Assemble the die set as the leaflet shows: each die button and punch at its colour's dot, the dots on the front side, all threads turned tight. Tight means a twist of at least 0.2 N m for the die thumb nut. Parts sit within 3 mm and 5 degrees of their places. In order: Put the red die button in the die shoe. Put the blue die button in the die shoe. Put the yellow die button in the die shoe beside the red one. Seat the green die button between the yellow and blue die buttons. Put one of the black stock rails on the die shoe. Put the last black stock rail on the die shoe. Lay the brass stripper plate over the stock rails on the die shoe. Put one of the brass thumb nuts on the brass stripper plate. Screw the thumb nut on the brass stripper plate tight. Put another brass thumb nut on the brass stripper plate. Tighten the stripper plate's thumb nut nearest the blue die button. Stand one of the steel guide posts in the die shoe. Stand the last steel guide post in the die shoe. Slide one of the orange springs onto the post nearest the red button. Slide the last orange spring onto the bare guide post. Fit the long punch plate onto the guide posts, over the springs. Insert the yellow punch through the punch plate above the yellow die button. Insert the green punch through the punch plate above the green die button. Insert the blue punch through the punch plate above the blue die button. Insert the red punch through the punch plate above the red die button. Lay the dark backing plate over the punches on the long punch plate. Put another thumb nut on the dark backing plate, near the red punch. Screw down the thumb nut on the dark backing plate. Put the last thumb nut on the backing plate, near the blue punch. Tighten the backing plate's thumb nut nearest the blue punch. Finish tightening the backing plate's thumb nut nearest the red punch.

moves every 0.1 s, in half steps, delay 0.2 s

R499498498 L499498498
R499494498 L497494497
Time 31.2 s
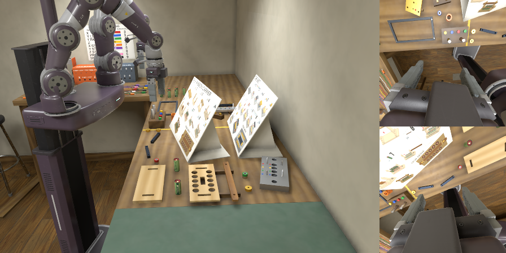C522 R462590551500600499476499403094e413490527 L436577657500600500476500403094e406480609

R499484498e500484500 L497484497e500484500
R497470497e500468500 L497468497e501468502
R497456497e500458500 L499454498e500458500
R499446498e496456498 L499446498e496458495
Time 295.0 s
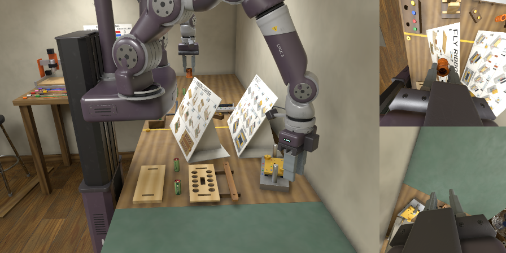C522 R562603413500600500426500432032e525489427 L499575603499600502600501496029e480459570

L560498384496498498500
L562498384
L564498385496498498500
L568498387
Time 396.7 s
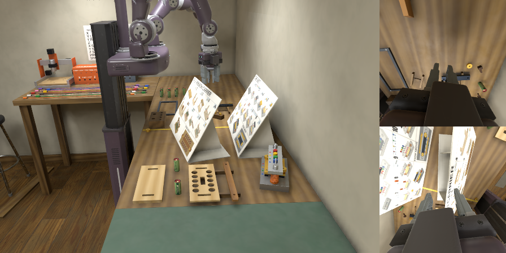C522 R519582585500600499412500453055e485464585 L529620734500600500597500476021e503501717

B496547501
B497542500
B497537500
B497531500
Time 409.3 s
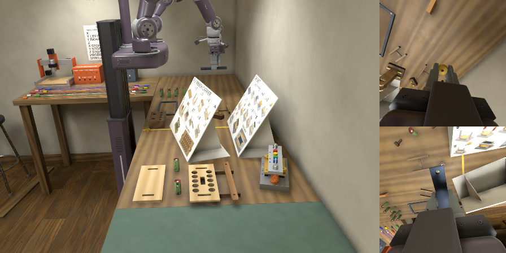C522 R529583648500600500502500400028e489470629 L540596736500600500590500544023e501483722

B504455500
B504450500
B505445499
B505440499
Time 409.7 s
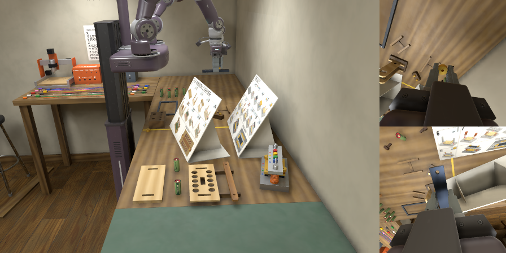C522 R531583630500600500502500400028e491470610 L542596718500600500590500544023e503483703

B505437500
R497496497 B506434500
B506431499
B506429499
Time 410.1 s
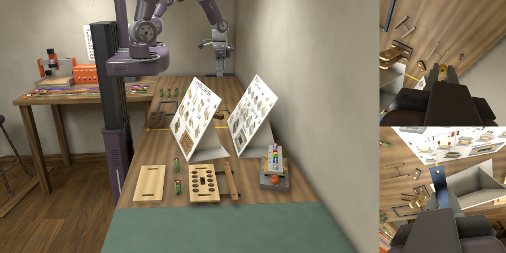C522 R533583604500600500502500400028e494470584 L545596692500600500590500544023e506483676

B506427499
B506425499
B506426499
B506427500
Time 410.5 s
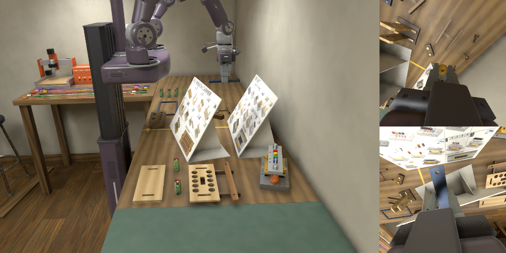C522 R536583573500600500502500400028e497470552 L548596661500600500590500544023e509483645

B506427500
B506427499
B506430499
B506432499
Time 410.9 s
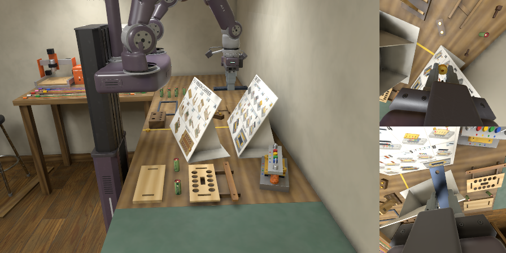C522 R539583541500600500501500400028e500470521 L551596629500600500590500544023e512483614

B505434500
B505438500
B505442499
B505448499
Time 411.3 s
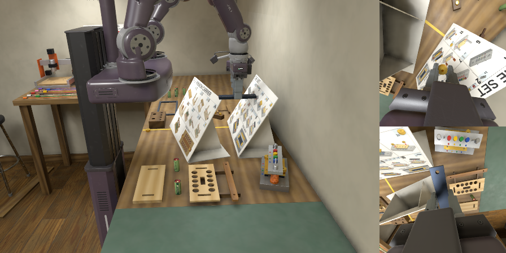C522 R542583512500600500501500400028e502470493 L554596600500600500590500543023e514483585

B504453500
B503458500
B503463500
B503469500
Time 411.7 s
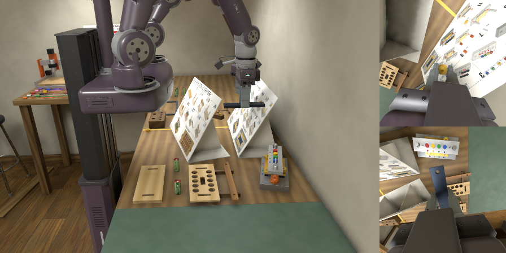C522 R544583492500600500501500400028e504470476 L556596580500600500590500543023e516483569

B502475499
B501482499
B501488500
B501494500
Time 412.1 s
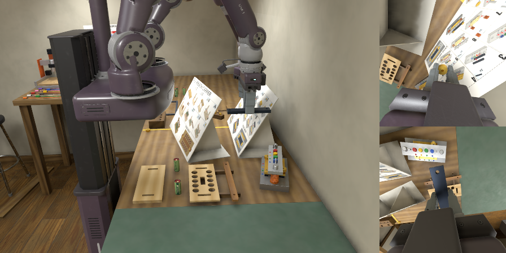C522 R545583477500600500501500400028e505470461 L557596565500600500590500543023e518483553

hold
hold
hold
hold
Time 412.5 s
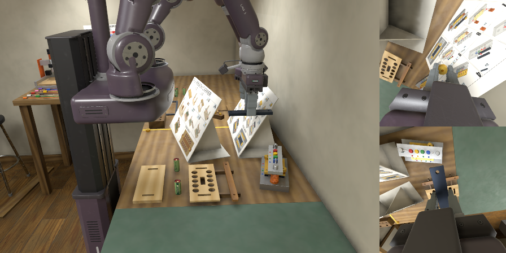C522 R545583475500600500501500400028e505470459 L558596563500600500590500543023e518483552

hold
R507508502500488500500
R519522513500472500500
R536538525502454499500
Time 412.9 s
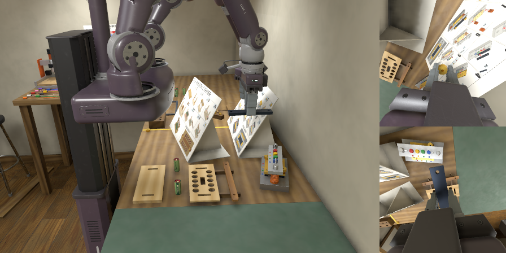C522 R546583476500600500502500400028e506471460 L558596563500600500590500543023e518483552

R547550532502442499500
R553560536500432497500
R556566540500426497500
R556564540500424497500
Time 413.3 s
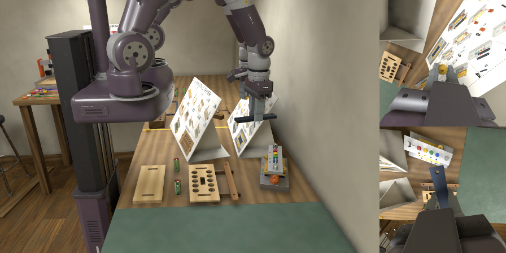C522 R554593481499600500538500407028e516483465 L558596563500600500590500543023e518483552

R557566538502424499500
R556564537503426497500
R552564535502432496500
R540562529502446496500
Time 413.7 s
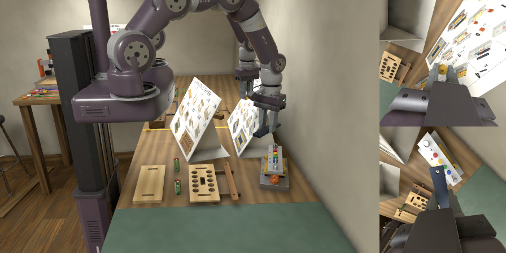C522 R567607490498600499581501441028e525501471 L558596564500600500590500543023e518483552

R527558520500464497500
R513546510502480499500
R504530502502490499500
R502516499
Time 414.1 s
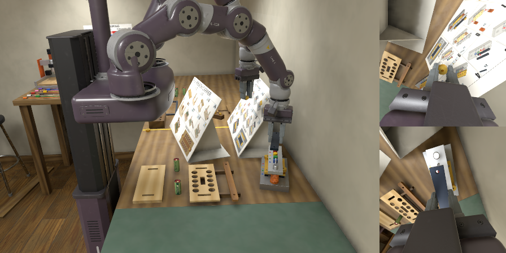C522 R575621495499600499596501473028e529517474 L558596564500600500590500543023e518483552

R499508498
R499502498
R499498498
hold
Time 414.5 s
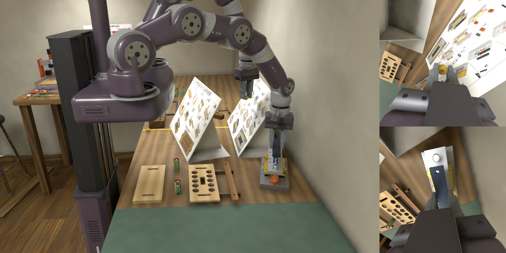C522 R575625496500600500597500475028e529520474 L558596563500600500590500543023e518483552

hold
hold
hold
R497496497
hold
R497496497
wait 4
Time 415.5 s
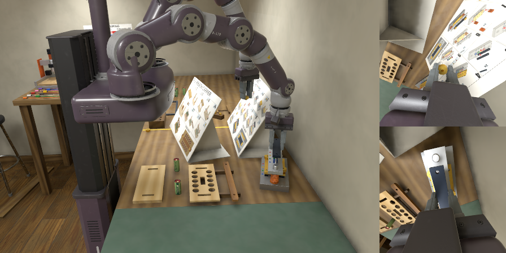C522 R575625496500600500597500475028e530520474 L558596563500600500590500543023e518483552

hold
R496498498
R497502500499498498500
R497506500
R497506500
R496508498
R497508497
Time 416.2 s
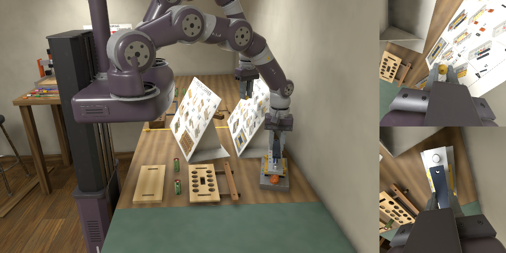C522 R575627496500600499597500476028e529521474 L558596564500600500590500543023e518483552

R497508497
R497508497
R497508497
R497506497
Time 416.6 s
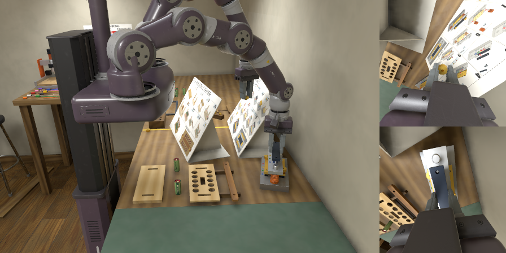C522 R575630496500600499597500476028e530524474 L558596564500600500590500543023e518483552

R497506497
R496506498
hold
hold
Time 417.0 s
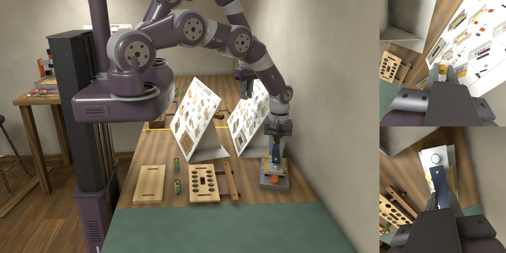C522 R575632496500600499597500476028e530525475 L558596564500600500590500543023e518483552

hold
R497500497500500500510
R497500497500500500505
hold
hold
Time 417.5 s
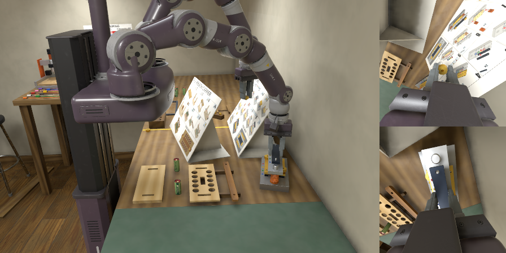C522 R575632496500600499597500476038e530526475 L558596563500600500590500543023e518483552

R499488498
R497466497
R491450489
R481446477
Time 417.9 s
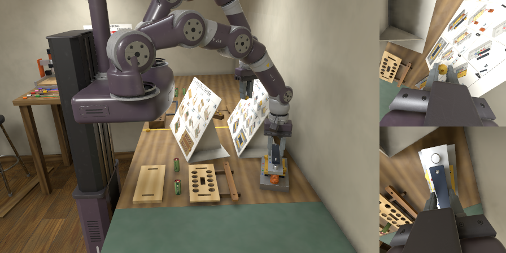C522 R575631496500600499597500476033e530523474 L558596563500600500590500543023e518483552

R467456457 L495496488500502500500
R448476431 L492494468500508500500
R435494411 L490490441502518499500
R426504398 L489486411500528500500
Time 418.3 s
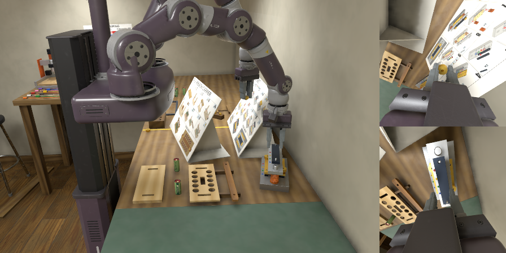C522 R571621490501600500597499476033e528509470 L557596562500600500591500542023e518483550

R423508390 L498484390500536500500
R421510391 L513484380498540501500
R419510393 L527488382498542501500
R421510394500502500500 L542496393497540500500
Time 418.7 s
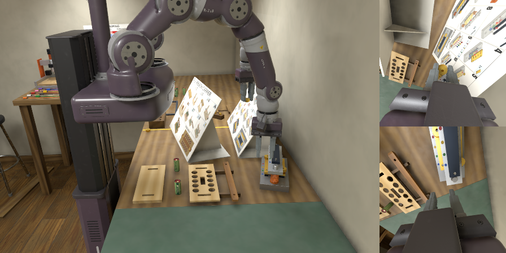C522 R555622468501600500597499476033e526501458 L557594543500600501598500521023e517480537

R427508402 L551512411497536500500
R433508413498500501500 L552542428497530500500
R448506431 L551568445499526498500
R461504449e488502458 L551588455497522497500e526550484
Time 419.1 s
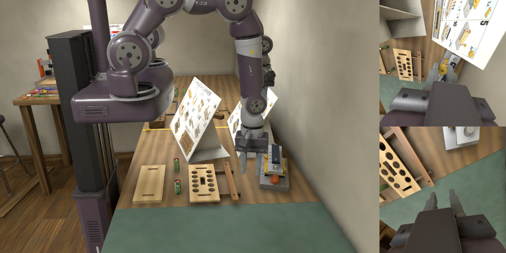C522 R540624447501600501597499475033e523498444 L566595522499600501600501493023e523487526

R475502469 L545592466497518497500
R487500487 L533584478499514498500
Re500504497 L520568486499508498500e515580490
L511546494500504497500
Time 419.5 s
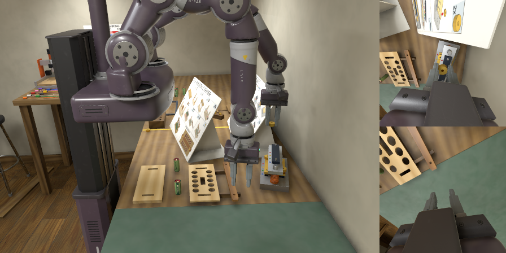C522 R533625438500600500597500476033e522498438 L577613513499600500598501478023e533506521

L503530497
L502516499
L500508500499500498500
hold
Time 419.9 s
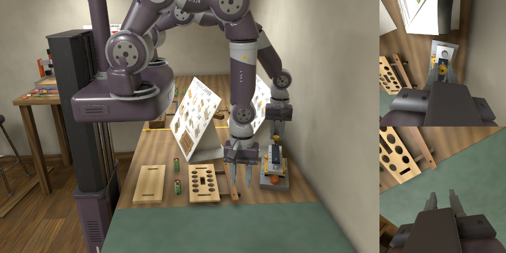C522 R533625438500600500597500476033e521498438 L579622511500600501597500475023e533514520

L498500501
hold
hold
hold
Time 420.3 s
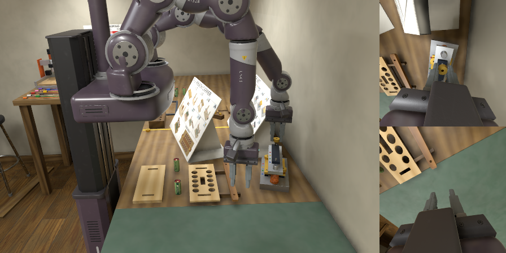C522 R533625438500600500597500476033e521498438 L580623511500600500597500475023e534515520

hold
R497500503
R498500504
hold
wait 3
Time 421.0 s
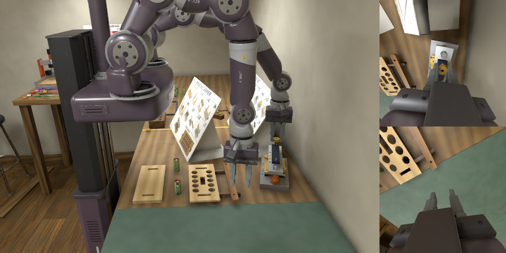C522 R533625438500600500597500476033e521499439 L580623511500600500597500475023e534515520

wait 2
L497500503
L497504503
L495508504
L497510503
L498510501
L498508501
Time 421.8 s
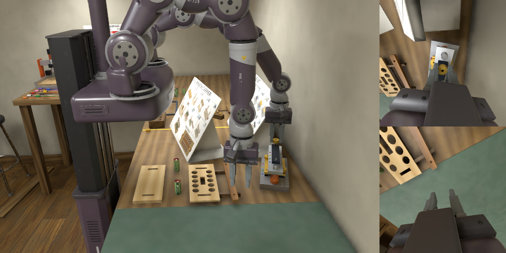C522 R533625438500600500597500476033e521499439 L579625511500600500597500475023e534516520

L497506500
hold
hold
hold
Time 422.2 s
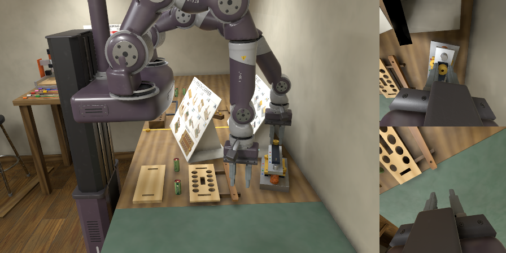C522 R533625438500600500597500476033e521499439 L579626511500600500597500475023e534517520

L498498501
hold
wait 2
L498500501499548498508
L497502500499596498500
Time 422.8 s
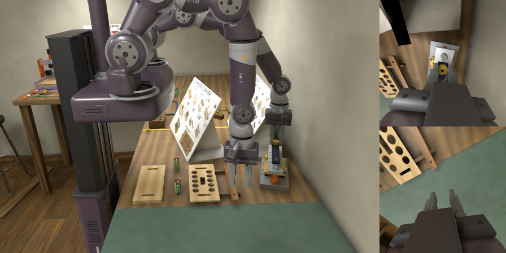C522 R533625438500600500597500476033e521499439 L579626511500600500597500475023e534517520

L497504500502616499500
L497504500502616499500
L497502500500616500500
L497502500501618502500
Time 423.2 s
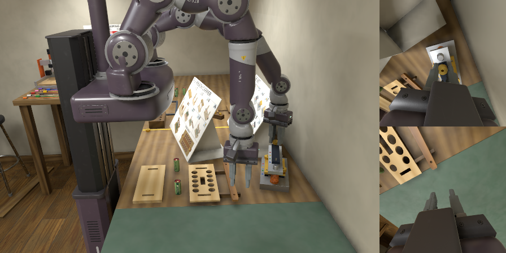C522 R533625438500600500597500476033e521499439 L579626511501600500561500421023e534517520

L498502501501616502500
L498502501500608500510
L498500501500568500508
L498498501500518500500
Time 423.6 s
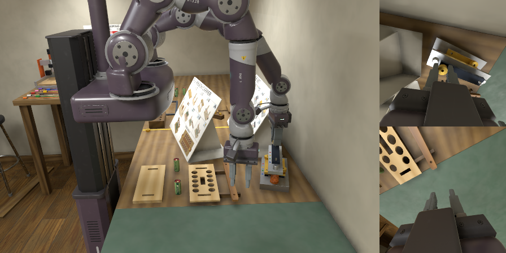C522 R533625438500600500597500476033e521499439 L579626511501600500480500402023e534517520

L498496501500460500500
L497498500500416500500
L496498501500396500500
L496498501500392500500
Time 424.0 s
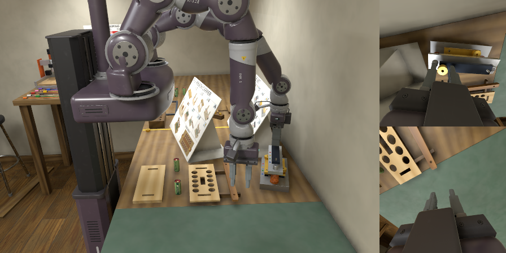C522 R533625438500600500597500476033e521499439 L580626511500600500481500402031e534517520

R497498500 L498496501500390500500
L500498500500390500500
L498498501500392500500
L497498500500392500500
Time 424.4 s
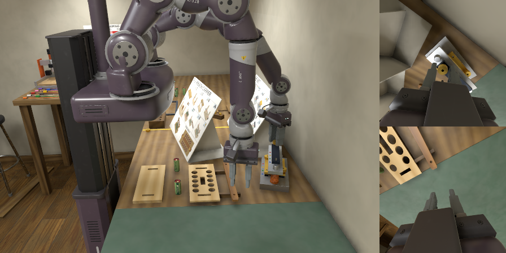C522 R533625438500600500597500476033e521499438 L579626511500600500558500418031e534517520

L497498500499392498500
L497498500500392497500
L497498503500392500500
L498498501500400500500
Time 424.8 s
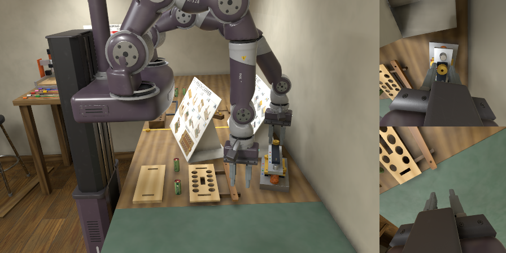C522 R533625438500600500597500476033e521499438 L579626511501600500599499485031e534517520

L498498501500438500500
L497498500500476500500
hold
hold
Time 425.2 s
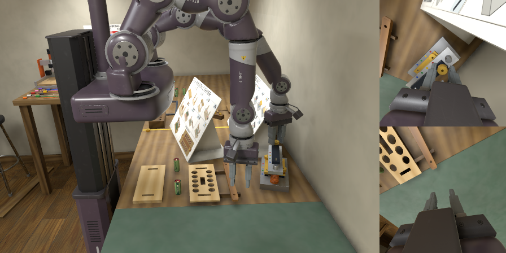C522 R533625438500600500597500476033e521499438 L579626511500600500591500541031e534517520

L498498501500550500490
L498500501500598500500
L498500501500618500500
L498500501500620500500
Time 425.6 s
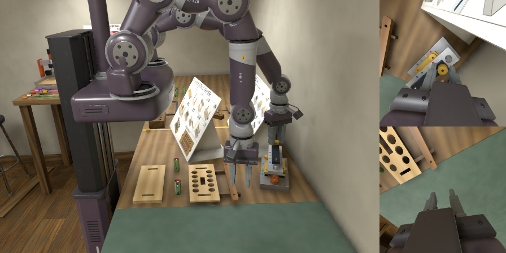C522 R533625438500600500597500476033e521499438 L579626511500600500598500519024e534517520

L498500501500620500497
L498500501500618500500
L498500501500620500500
L498500501500620500500
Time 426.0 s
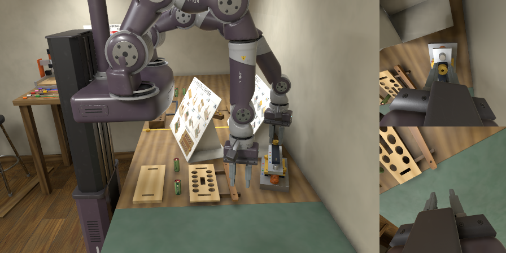C522 R533625438500600500597500476033e521499438 L579626511500600500584500445024e534517520

L498500501500618500500
L498500501500618500500
L498500501500620500500
L498500501500620500500
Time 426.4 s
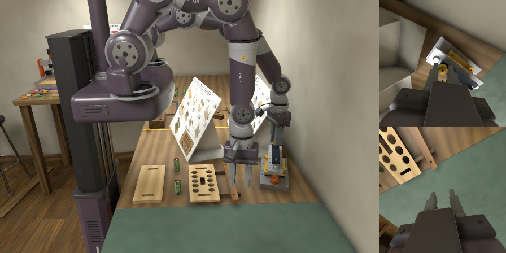C522 R533625438500600500597500476033e521499438 L579626511501600500511500401024e534517520

L498500501500618500500
L498500501502612499508
L498500501502570499500
L497498500500526500500
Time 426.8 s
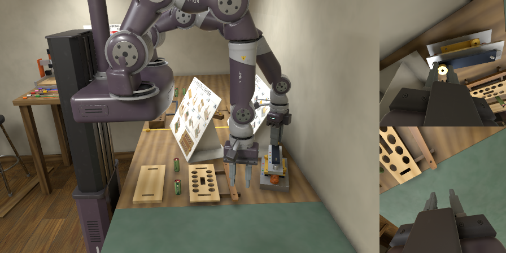C522 R533625438500600500597500476033e521499438 L579626511500600500423500436024e534517520

hold
L498498501500490500500
L498498501500450500500
L498498501500406500500
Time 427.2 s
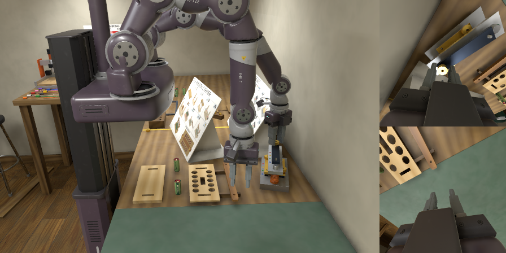C522 R533625438500600500597500476033e521499438 L579626511500600500411500454032e534517520

L497498500500386500500
L497498500500380500500
L497498500499380498500
L498498501499382498500
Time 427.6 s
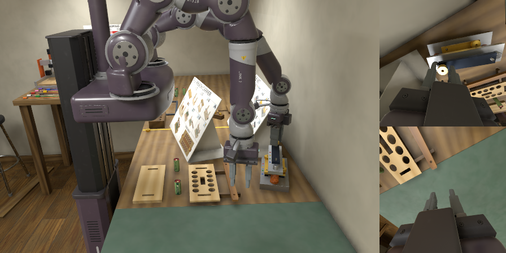C522 R533625438500600500597500476033e521499438 L579626511500600500450500413032e534517520

L497498503500382500500
L498498501500382500500
L497498500500380500500
L497498500500382500500
